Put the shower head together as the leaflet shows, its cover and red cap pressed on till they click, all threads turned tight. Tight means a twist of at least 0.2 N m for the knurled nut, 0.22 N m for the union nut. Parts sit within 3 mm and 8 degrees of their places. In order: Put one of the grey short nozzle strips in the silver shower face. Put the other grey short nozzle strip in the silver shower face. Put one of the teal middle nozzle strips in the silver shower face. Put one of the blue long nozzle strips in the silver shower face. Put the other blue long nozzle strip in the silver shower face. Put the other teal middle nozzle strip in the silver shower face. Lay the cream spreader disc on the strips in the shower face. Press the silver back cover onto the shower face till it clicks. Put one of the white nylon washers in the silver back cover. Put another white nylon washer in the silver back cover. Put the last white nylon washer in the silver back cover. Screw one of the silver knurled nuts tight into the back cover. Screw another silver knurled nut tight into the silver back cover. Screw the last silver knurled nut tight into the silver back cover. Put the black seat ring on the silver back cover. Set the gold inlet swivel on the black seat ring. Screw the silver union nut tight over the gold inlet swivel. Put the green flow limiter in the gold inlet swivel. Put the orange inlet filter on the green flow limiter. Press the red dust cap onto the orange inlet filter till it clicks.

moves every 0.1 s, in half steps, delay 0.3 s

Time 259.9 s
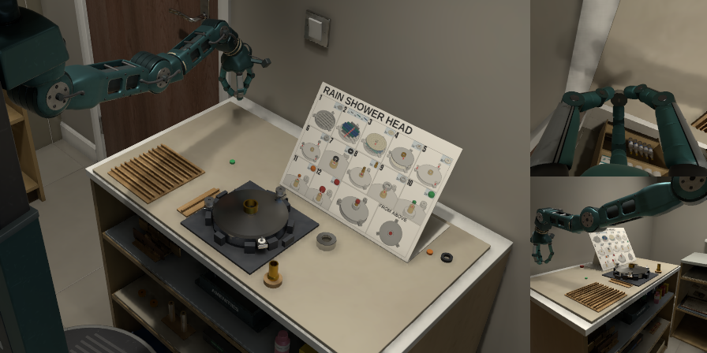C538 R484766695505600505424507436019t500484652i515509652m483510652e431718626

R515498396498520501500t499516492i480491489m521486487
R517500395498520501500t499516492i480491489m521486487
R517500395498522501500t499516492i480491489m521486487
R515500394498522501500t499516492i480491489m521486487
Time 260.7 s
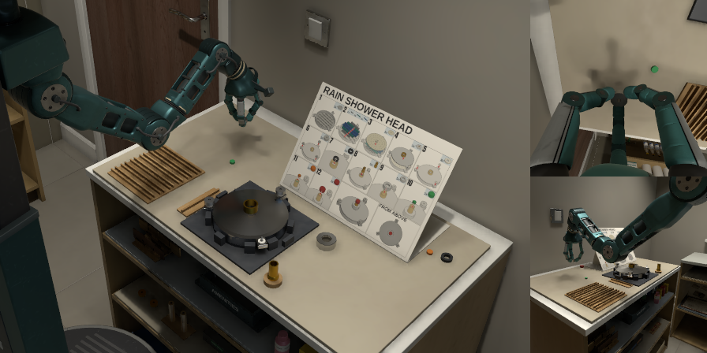C538 R490765653506600504408507461018t500484652i515509652m483510652e431745603

R517500395498522501500t499516492i480492489m521486487
R517500395500522500500t499515492i480492489m521486487
R517500395500520500500t499512494i484494492m517488490
R515500396498520501500t499511495i487495494m515489491
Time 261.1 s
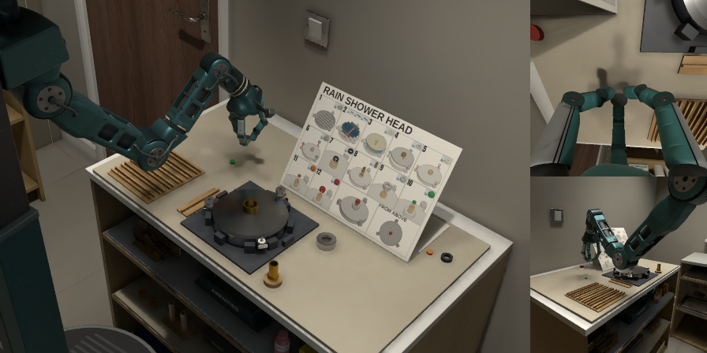C538 R493765630506600503403506476018t500484652i515509652m483510652e431751592

R515498396498522501500t499511495i487496494m517488490
R515500396498522501500t499511495i487496494m517488490
R515500396500522500500t499511495i487495494m517488490
R515500396500520500500t499511495i486495494m517488490
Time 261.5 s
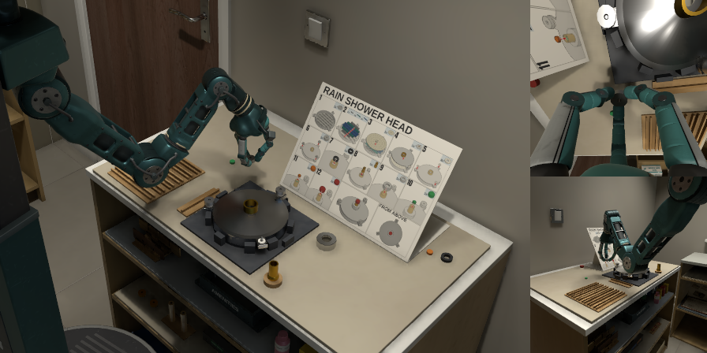C538 R496765606506600502401506492019t500484652i515509652m483510652e433755582

R515500396498520501500t499511495i486496494m517488490
R515498396497522500500t499511495i486496494m517488490
R515500396499522498500t499511495i486496494m517488490
R515500396500520500500t499511495i486496494m517488490
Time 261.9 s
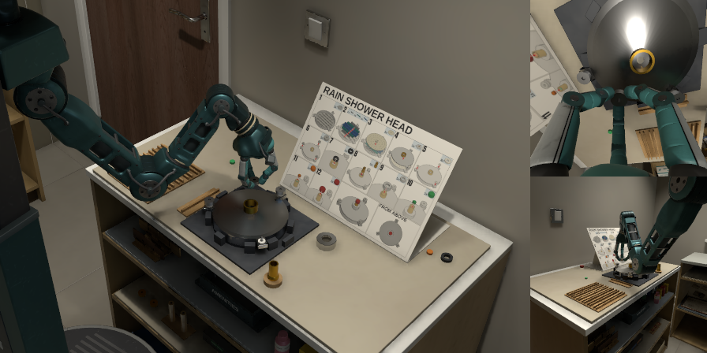C538 R499765583506600502400506508019t500484652i516509652m483510652e434756571

R516504401500520500500t499511495i486496494m517488490
R514512412499518498500t499511495i486496494m517488490
R510524433499514498500t499511495i486496494m517488490
R504532465t499512494i485495493m518487489
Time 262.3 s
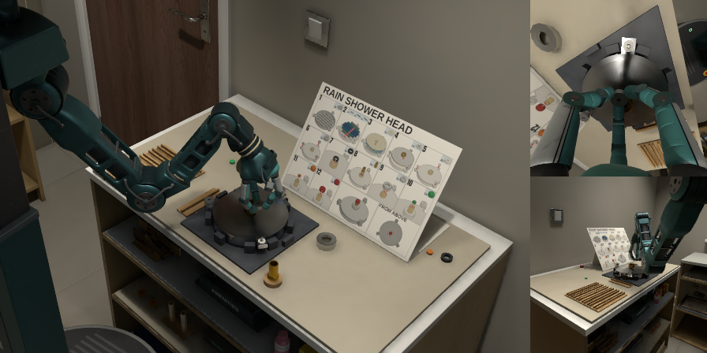C538 R502765560506600501403506524019t500484652i516509652m483510652e436756561

R500530490t499512494i485495493m518487489
R498518501t499512494i485495493m518487489
Rt499512494i485495493m518487489
Rt499512495i485495493m518487489
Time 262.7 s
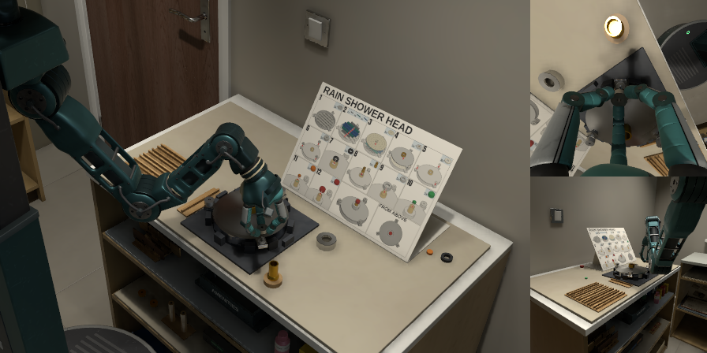C538 R504771548506600500405506532019t500484652i516509652m483510652e433758557

Rt499512495i485495493m518487489
Rt499512495i485496493m518487489
Rt499512494i486496493m518487489
Rt499512494i486496493m518487489
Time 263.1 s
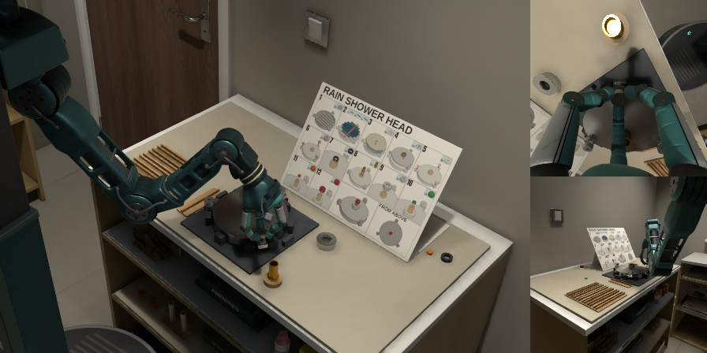C538 R504772549507600500405506532019t500484652i516509652m483510652e433758557

Rt499512494i486496493m518487489
R500498500t499512495i486496494m518487489
Rt499512495i486496494m518487489
Rt499512495i486496494m518487489
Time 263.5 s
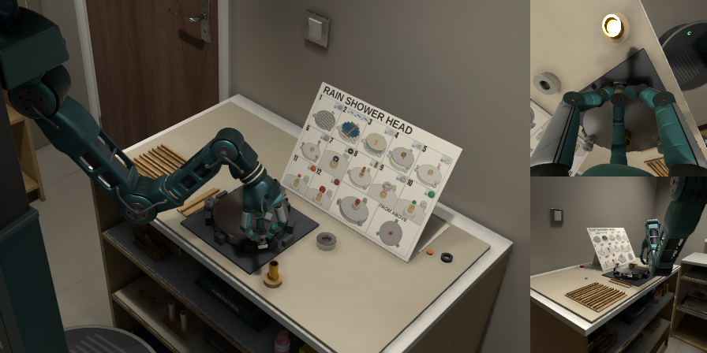C538 R504772549507600500405506532019t500484652i516509652m483510652e433758557

Rt499512494i486496494m518487489
R498502501t499512494i486496494m518487489
R498506501498502501500t499512494i486496494m518487489
R500510500t499512494i486496494m518487489
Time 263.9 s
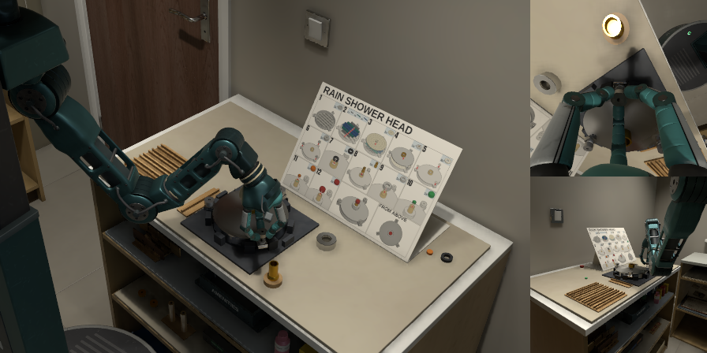C538 R504772549507600500405506532019t500484653i516509652m483510652e433758557

R500514500500500500500t499512494i486496494m519487489
R500510500t499512494i486496494m519487489
R500504500t499512494i486496493m519487488
Rt499512494i486496494m518487489
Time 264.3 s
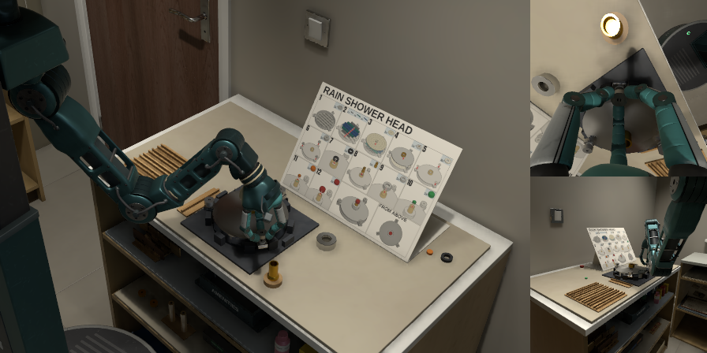C538 R504774549506600499406506532019t500484653i516509652m483510652e432759558

Rt499512494i486496494m518487489
Rt499512494i486496494m518487489
R498502501t499512494i486496494m519487489
R500506500t499512494i486496494m519487488
R500506500500508500500t499512494i486496494m519487488
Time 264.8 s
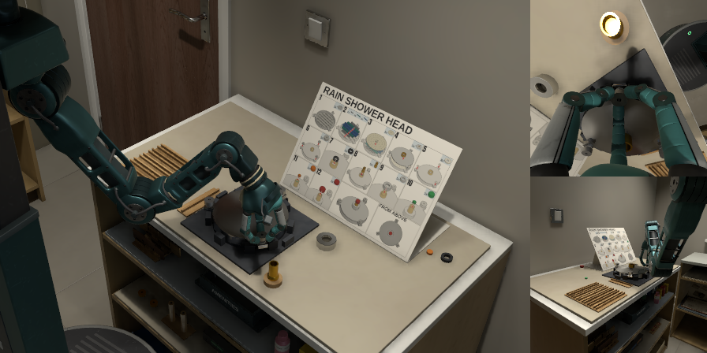C538 R504775549506600500406506532019t500484652i516509652m483510652e431759557

R498504501500520500500t499513493i484495492m519486488
R498504501500536500500t499515492i482494491m520486487
R500504500500552500500t499516492i480494490m521485486
R498504501498560501500t499516492i481494491m520485487
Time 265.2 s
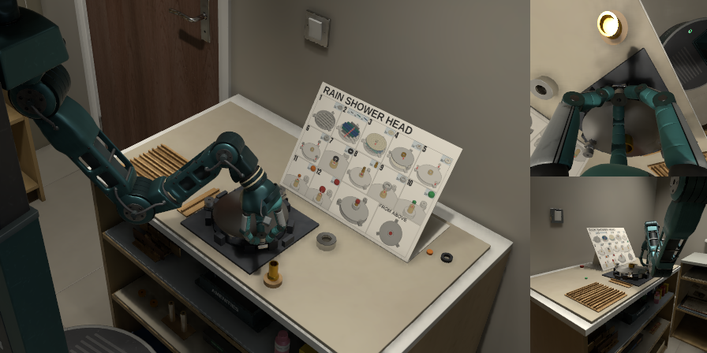C538 R504775549507600499408507539019t500484652i516509652m483510652e431759558

R498504501498564501500t499515492i481494491m520485487
R498504501500564500500t499516492i481494491m520485487
R498504501500564500500t499516492i481494491m520485487
R498504501500562503500t499516492i481494491m520485487
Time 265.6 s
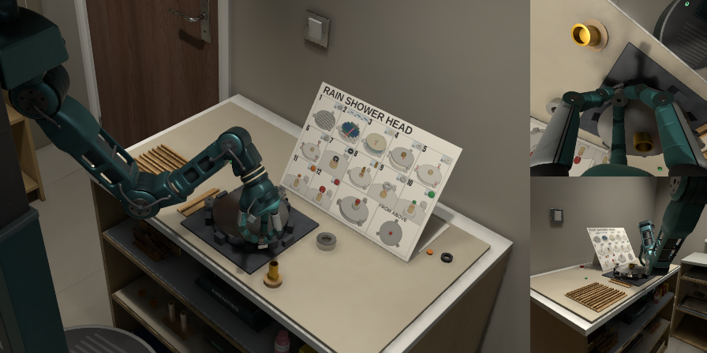C538 R504775549506600496432507573019t500484652i515509652m483510652e434757562

R498504501500562503500t499515492i481494491m520485487
R498504501500544500500t499515492i481494491m520485487
R500504500500520500500t499515492i481494491m520485487
Rt499515492i481494491m520485487
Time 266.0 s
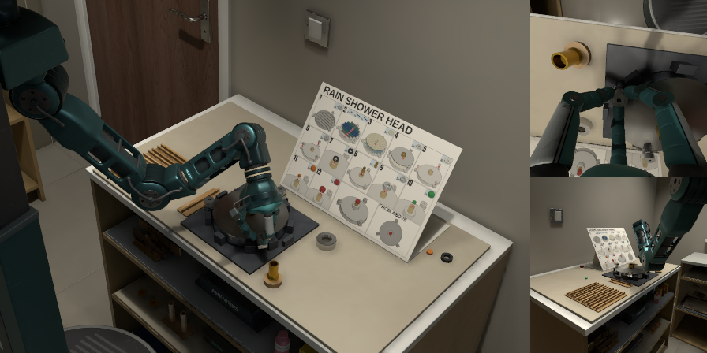C538 R503775549503600494472506596018t500484652i515509652m483510652e440753564

Rt499515492i481494491m520485487
Rt499514493i484494492m519486488
R500502500t499506497i492498497m509494496
R500498500t500499500i500500501m500500501
R500498500504470505500t500499500i501500500m499500500
R501502502510432507500t500499500i501501500m499501500
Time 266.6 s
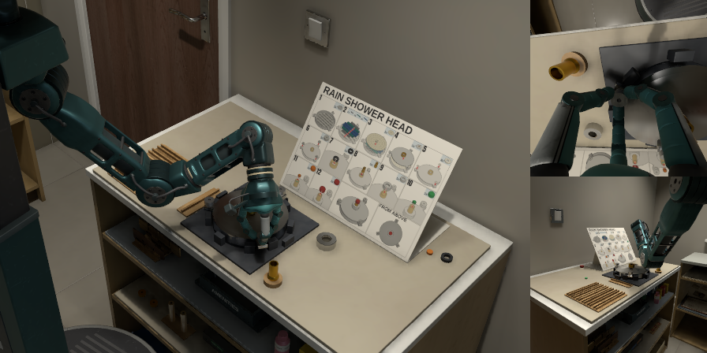C538 R503775549503600494480506598019t500484652i515509652m483510652e441752565

R504502515509438506500t500499499i502501499m498501499
R502500533504472502500t500497499i503502499m497502499
R496500528t500496499i504502500m497502500
R486500505t500499498m498501500
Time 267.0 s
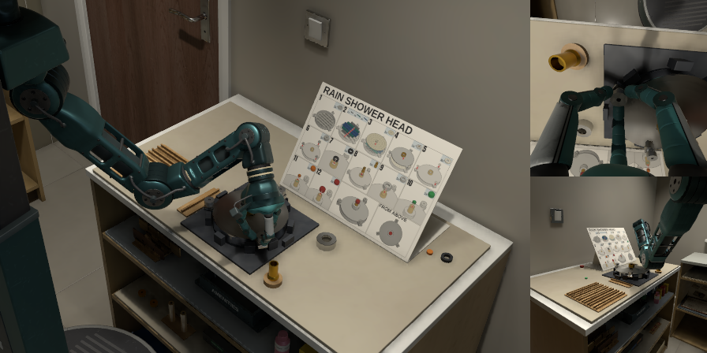C538 R503776549500600499452501588023t500481653i517510653m482511652e439753563

R477500492
R470502490t500504498
R477500482t500506498
R488500471t500508498
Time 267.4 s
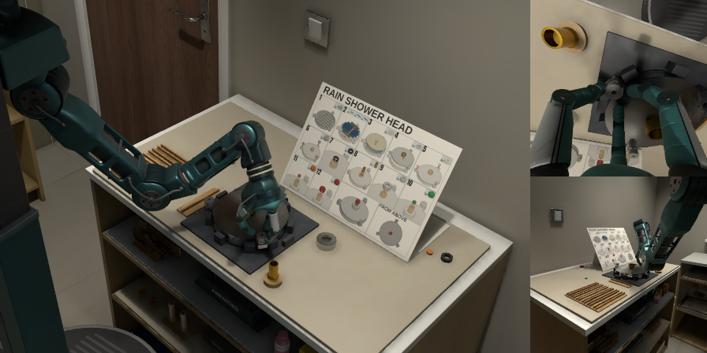C538 R503775552500600500446500584035t500471653i520512652m479512652e437755563

R506500475t500506499
R522500486t500501500
R529500486t500499501m502499500
R526500478t500498501
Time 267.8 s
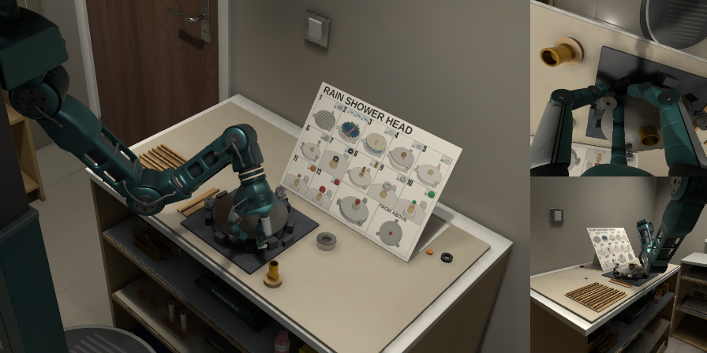C538 R499776548500600500446500584033t500476651i521512652m477513652e436756561

R526500485m506497499
R528500504m507496498
R519498518m507496498
R502500526m502499499
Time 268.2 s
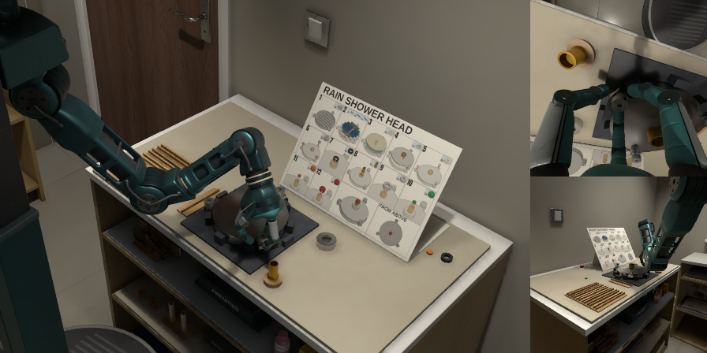C538 R504776545500600500446500584036t500476652i521512652m474515654e440753560

R498500534m499500500
R502500536
R496500531
R482500523i495497498
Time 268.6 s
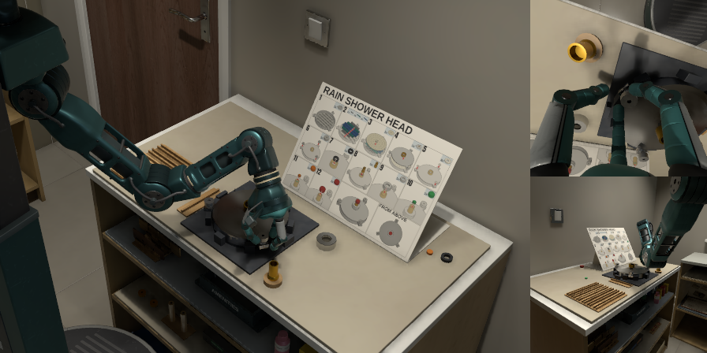C538 R507776548500600500446500584033t500475652i524514653m480511652e441752562

R475500506
R474500489i499500500
R472500483
R468502487t500505499
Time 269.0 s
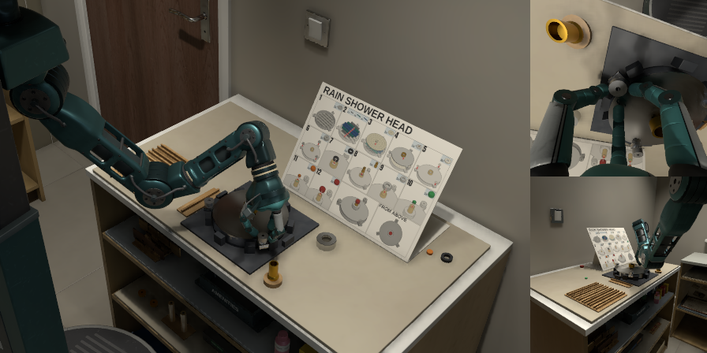C538 R505776554500600500446500584033t500473653i521512652m479512652e439753564

R475502484t500507498
R488502474t500508498
R506500475t500506498
R522500486t500501500
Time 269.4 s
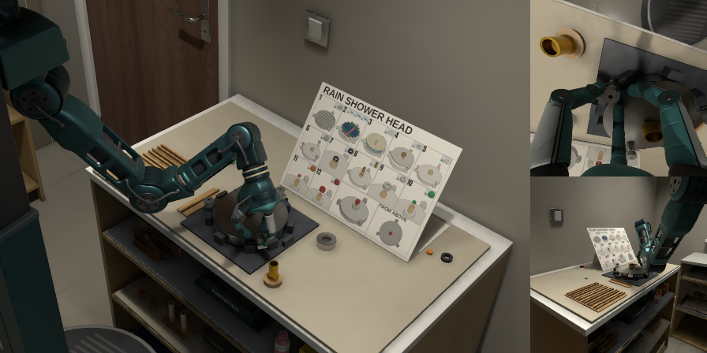C538 R499776550500600500446500584034t500472653i521512653m479512652e436756562

R529500486500500500500t500498501
R526500478
R526498485t500498500m505497499
R528500504m506496498
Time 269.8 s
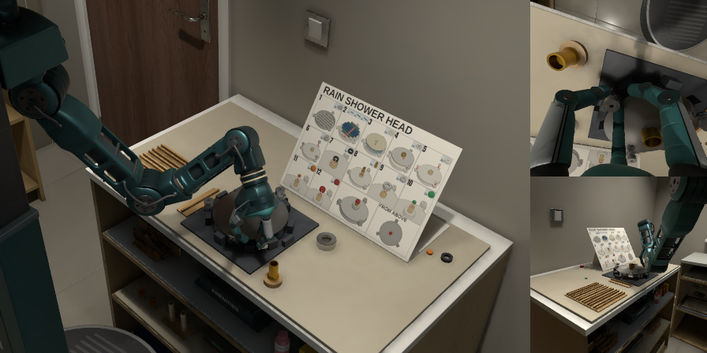C538 R501776547500600500446500584033t500477652i521512653m476514653e438754560

R519500518m506497498
R502500526m501499500
R498500534m499500500
R502500536i498499499
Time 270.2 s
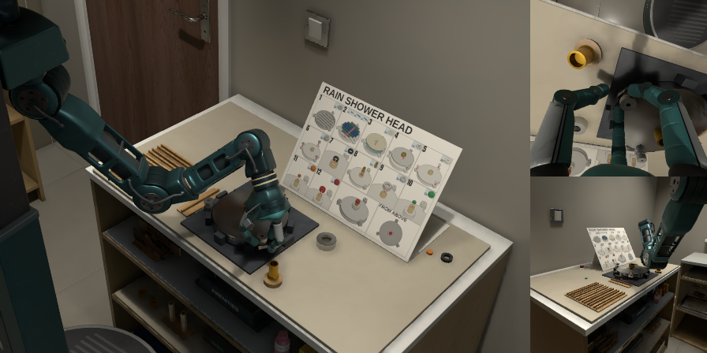C538 R507776546499600500446500584033t500475652i522513653m480512652e441752560

R496500531i496498498
R482500523i495497498
R475500506
R474500489i499500500
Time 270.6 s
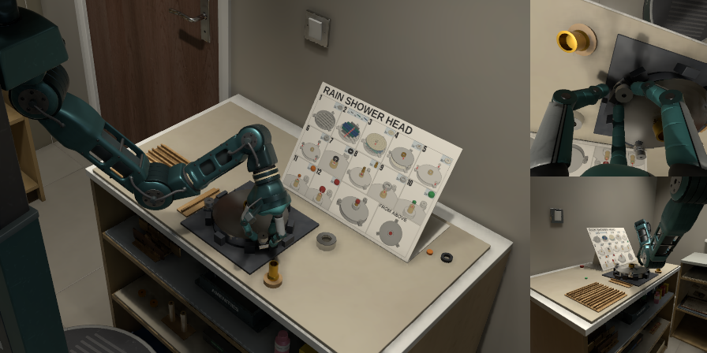C538 R507776552500600500446500584035t500475652i525514654m479512652e441752564

R472500483
R468502487t500505499
R475502484
R490500473t500508498
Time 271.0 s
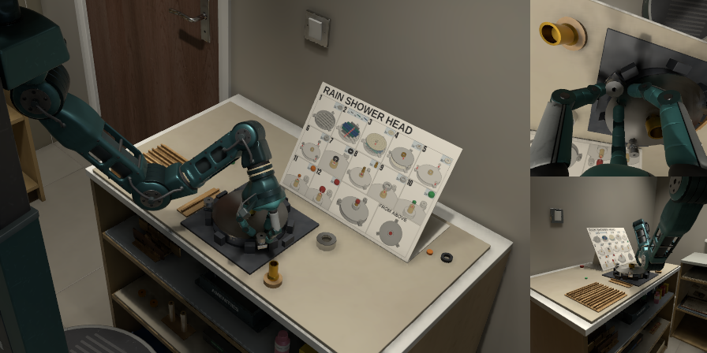C538 R503776552501600500446500584035t500471653i521512652m479512652e437755563

R506500475t500507498
R522500486t500501499
R528500484t500498500m502499500
R526500478t500497501
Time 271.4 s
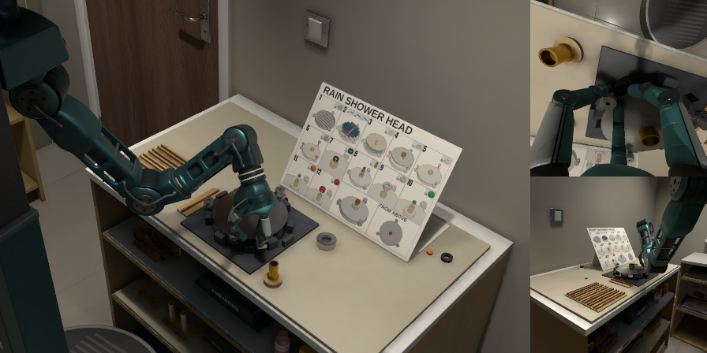C538 R499776548500600500446500584032t500477652i521512652m478513652e436756561

R528500487m505497499
R528500504m507496498
R519498518m506496498
R502500526m501499499
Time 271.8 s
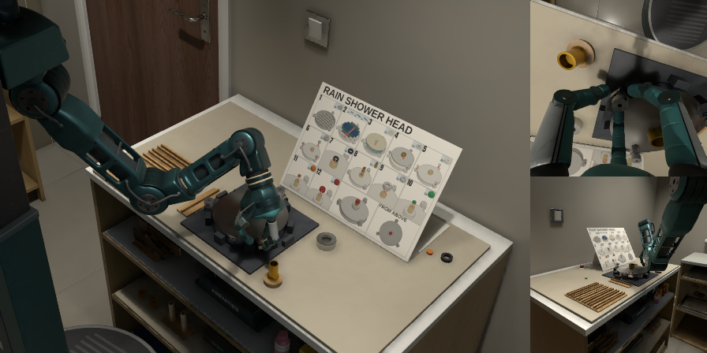C538 R504776545500600500446499584036t500476652i521512652m474515654e440753560

R498500534m499501500
R502500536
R496500531
R481500524i495497498
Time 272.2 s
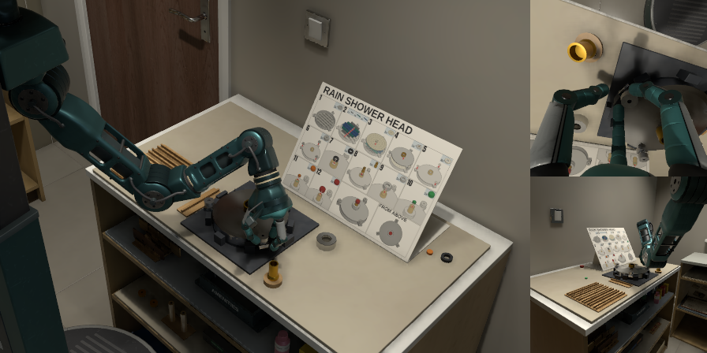C538 R507776548499600500446500584034t500475653i524514653m480511652e441752562

R473500508
R476500488i499500500
R474502482t500503499
R468502487
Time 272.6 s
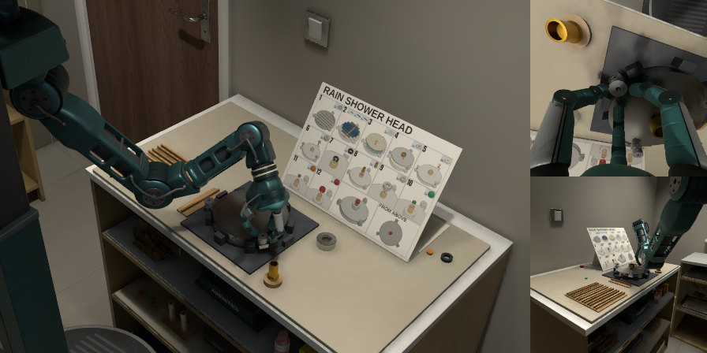C538 R505776554500600500446500584034t500473653i521512652m479512652e439754564

R475500484t500506498
R488502474t500508498
R506502475
R522500486t500501500
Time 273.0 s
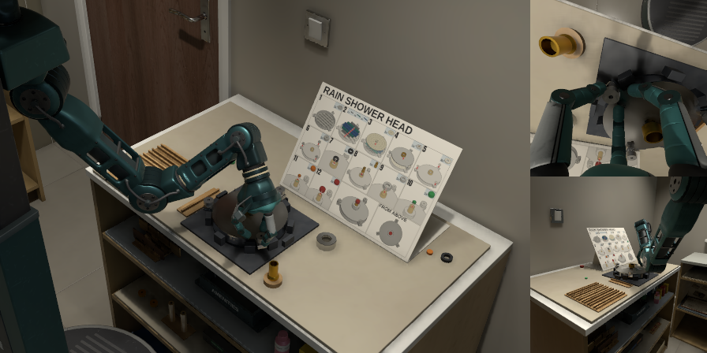C538 R500776550500600500446500584035t500471654i521512652m479512652e436756562

R528498484t500498500
R526500478m503498499
R528500487m505497498
R528500504m507496498
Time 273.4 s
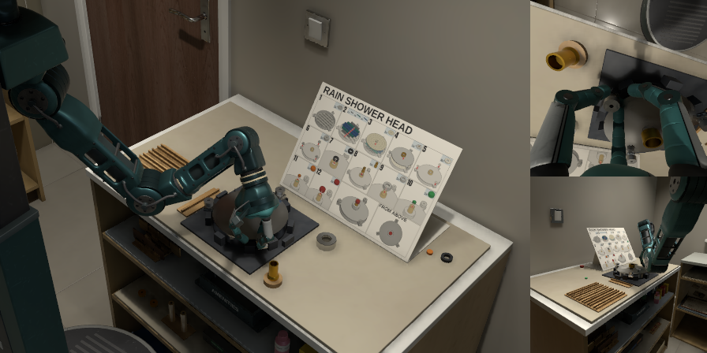C538 R502776546500600500446499584035t500477652i521512652m475515653e438754560

R519498518m506496498
R502500526m501499500
R498500534
R502500536m498501501
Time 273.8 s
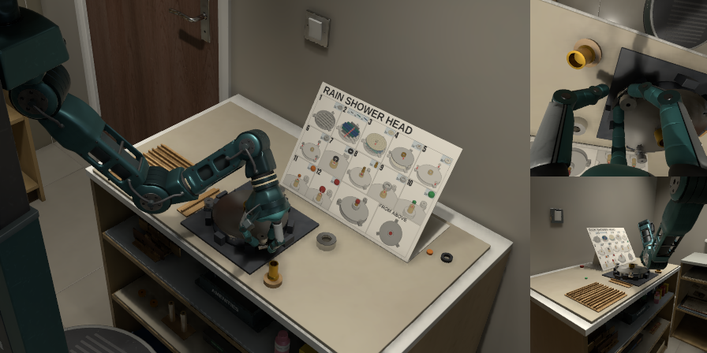C538 R507776546499600500446500584033t500476652i522513653m479512652e441752561

R496500531
R482500523i495497498
R475500506
R474500489i499500500
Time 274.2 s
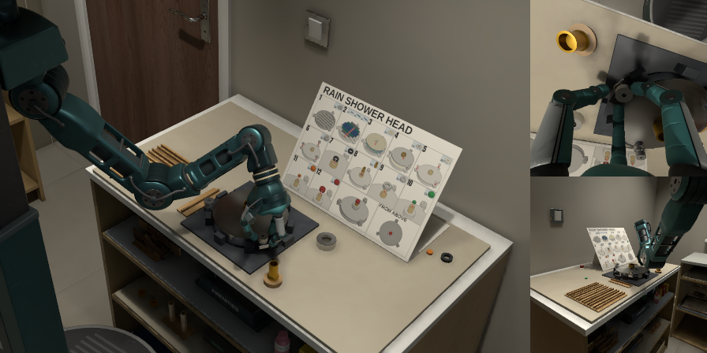C538 R507776552500600500446500584035t500476652i525514654m479512652e441752564

R482500486t500502500
hold
Rt500505499
R496502501t500506499
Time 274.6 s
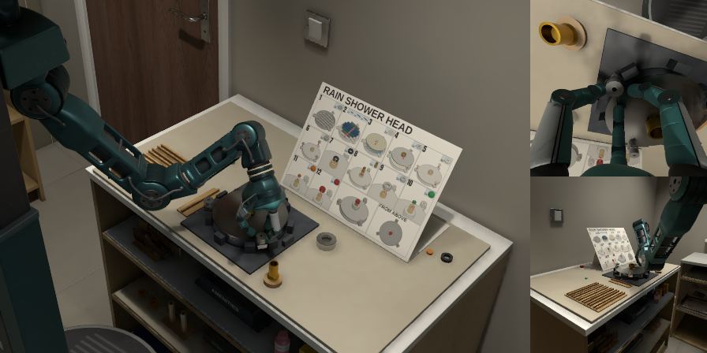C538 R503776552501600500446500584035t500471653i521512652m479512653e438754563

Rt500507498
Rt500508498
R486502498
R475502496t500508498
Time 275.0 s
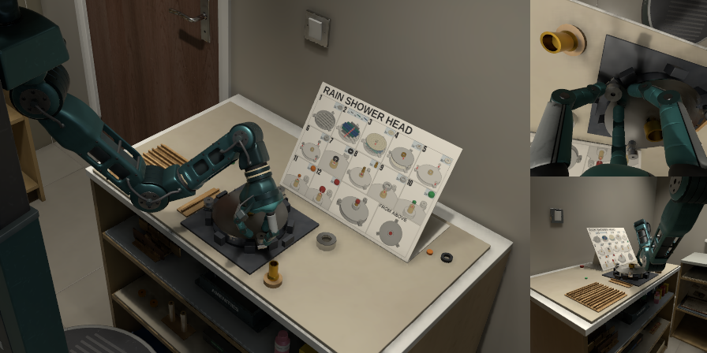C538 R503776552500600500446500584035t500472654i521512652m479512653e438754563

R476502488t500509497
R486502475t500510497
R505500476t500508497
R522500486t500500499
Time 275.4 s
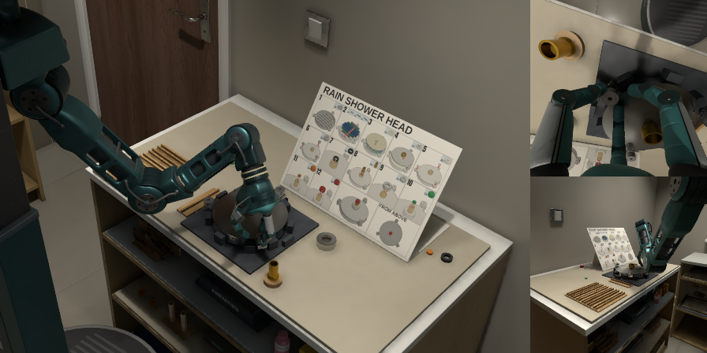C538 R499776549500600500446500584032t500477652i521512652m479512653e436756562

R528500484t500495501
R526500478t500494502m504498499
R528498487m506497498
R528500504m507496498
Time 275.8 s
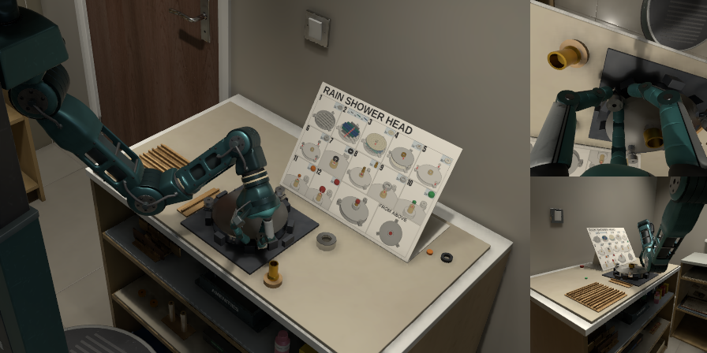C538 R502776546500600500446500584033t500479651i521512652m474515654e438754560

R517500520
R500500527m501500500
R498500534m499501500
R504500535
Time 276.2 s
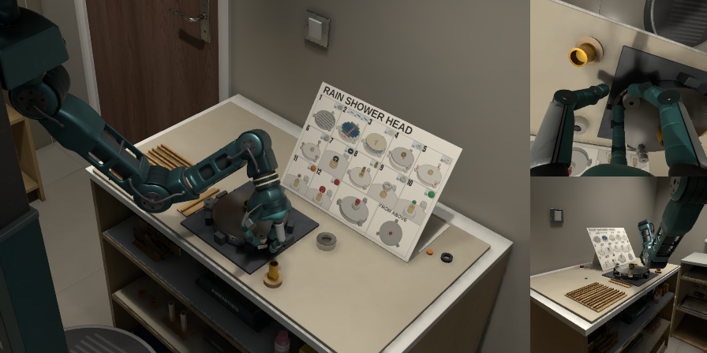C538 R507776546500600500446500584032t500476652i522513653m480512652e441752561

R496500531
R481500524i494497498
R475500506i495497498
R476500488i499499499
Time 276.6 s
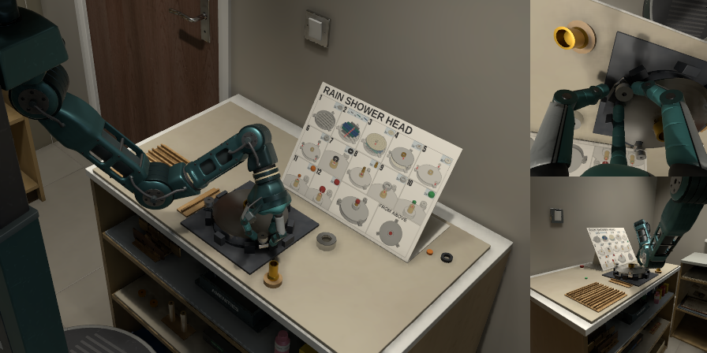C538 R506776552500600500446500584034t500476652i524514654m479512652e441752564

R472500483i501500500
R469502488t500504499
R477502482
R490502473t500507498
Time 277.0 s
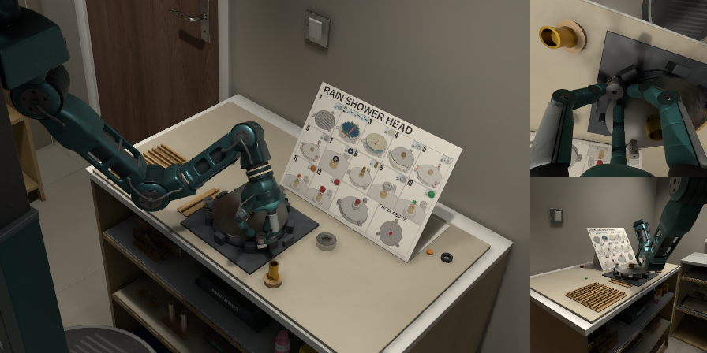C538 R502776552501600500446500584034t500471654i520512652m479512652e437755563

R506500475
R521500484t500500499
R528500484t500498500
R529500478
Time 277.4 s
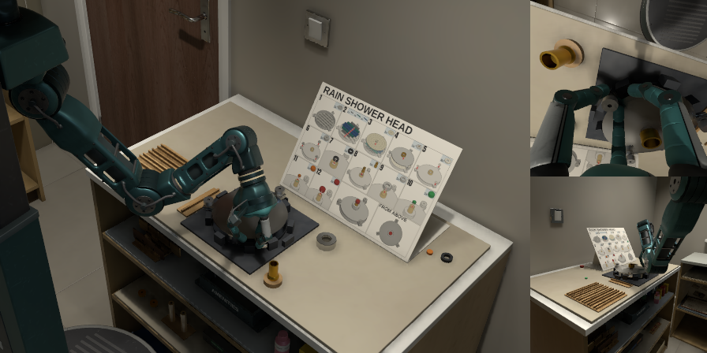C538 R500776547500600500446500584033t500477652i521512652m476514653e436756561

R528500487t500499501m506497499
R528500504m508496498
R519498518m507496498
R502498526m502499499
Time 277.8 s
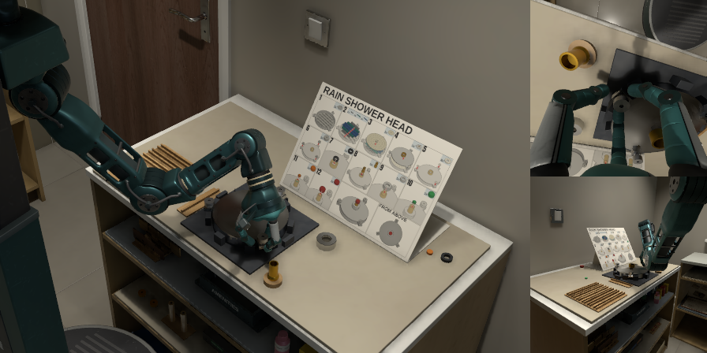C538 R505776545500600500446499584036t500475652i521512652m475515654e439753560

R497500532m499501500
R504500535
R497500530i496497499
R481500522i494497499
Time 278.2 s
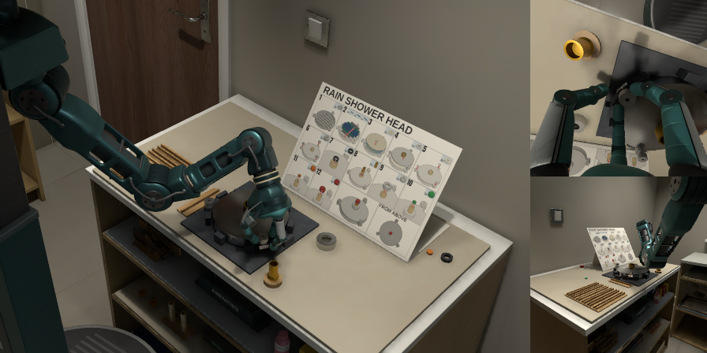C538 R507776549500600500446500584034t500475653i525514653m480511652e441752562

R472502506i497498500
R474500489i499500500
R474500485
R469502488t500505498i501501500
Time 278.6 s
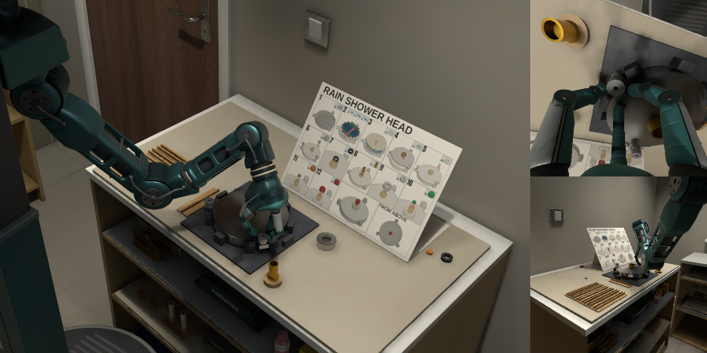C538 R504776554500600500446500584033t500473653i520512653m479512652e439754564

R475502484t500507498
R487502472t500509497
R506500475
R522500486t500501500
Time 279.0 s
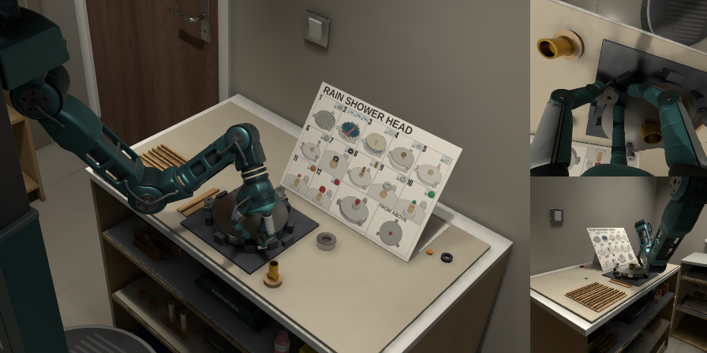C538 R499776550500600500446500584034t500472653i521512653m479512652e435756562

R528500487t500498501
R526500478
R526498485m505497499
R528500504t500499500
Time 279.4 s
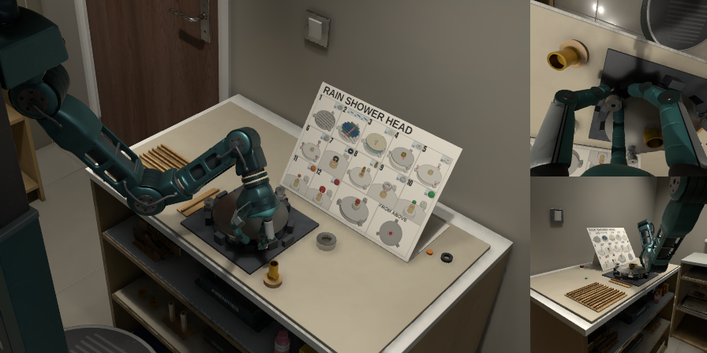C538 R502776547500600500446499584034t500477652i521512653m475514653e438755561

R519500518m506497498
R502500526m501499500
R498500534
R502500536m499501500
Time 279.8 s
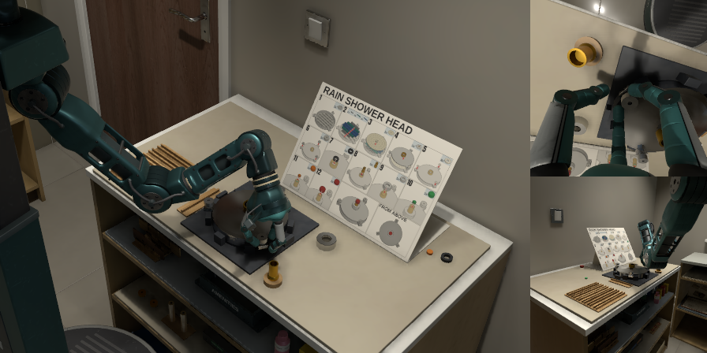C538 R507776546499600500446500584033t500476652i523513653m479512652e441752561

R496500531i495497498
R482500523
R474500505
R474500489i500500501
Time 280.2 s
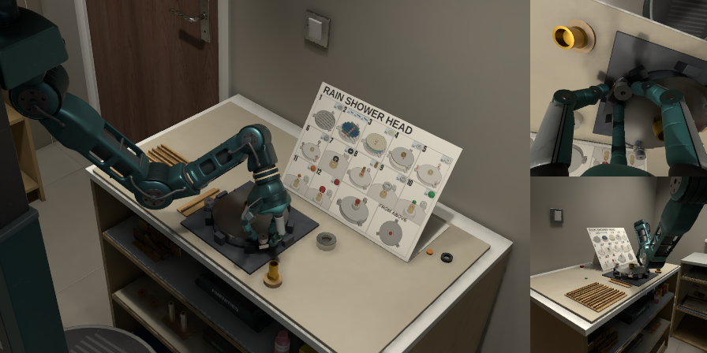C538 R507776553500600500446500584034t500475652i523513653m479512652e440752564

R472500483i501500500
R469502488t500505499
R475502484t500507498
R488500474t500508498
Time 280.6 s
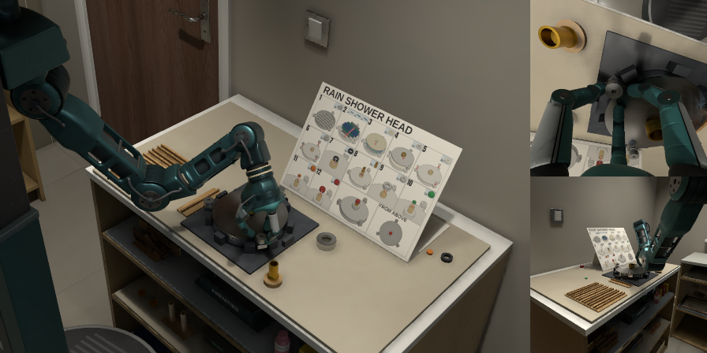C538 R502776552501600500446500584035t500470654i521512653m479512652e437755563

R506500475t500507498
R524500485t500501500
R528500484t500498501
R526500478
